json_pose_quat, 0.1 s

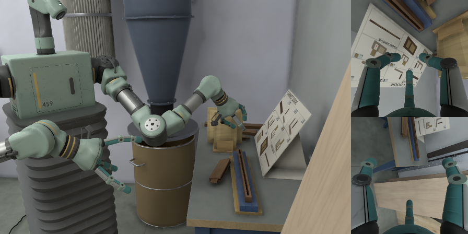R 492 46 220, 21 83 -51, 89 6 45, 142, tips 0 -82 147, 71 41 147, -71 41 147. L 422 631 190, 12 63 -77, -85 -33 -41, 46, tips 0 32 146, 26 -15 146, -27 -16 147. Base. Camera 1173 -295 600, -75 58 -31, 62 79 -2
{"right": {"position": [0.492, 0.046, 0.220], "rotation": [0.186, -0.511, -0.703, -0.458], "gripper": 0.142, "thumb": [0.000, -0.082, 0.147], "index": [0.071, 0.041, 0.147], "middle": [-0.071, 0.041, 0.147]}, "left": {"position": [0.422, 0.631, 0.190], "rotation": [0.321, -0.807, 0.482, 0.114], "gripper": 0.046, "thumb": [0.000, 0.032, 0.146], "index": [0.026, -0.015, 0.146], "middle": [-0.027, -0.016, 0.147]}, "base": [0.000, 0.000, 0.000]}

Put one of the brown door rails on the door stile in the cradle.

{"left": {"position": [0.421, 0.636, 0.193], "rotation": [0.333, -0.797, 0.490, 0.118], "gripper": 0.049, "thumb": [0.000, 0.033, 0.147], "index": [0.028, -0.016, 0.147], "middle": [-0.028, -0.017, 0.147]}}
